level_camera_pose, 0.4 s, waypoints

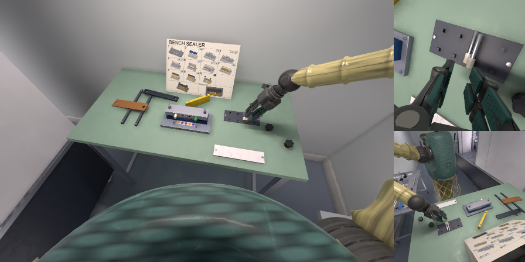R 280 607 554, -40 91 7, 90 40 -16, 28. Base. Head -3 54. Camera 695, 0 81 59, 100 0 0
R570652388460591507590540484028 B500500500 E500500

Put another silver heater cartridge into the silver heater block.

R573656389460591507590541484028 E501499
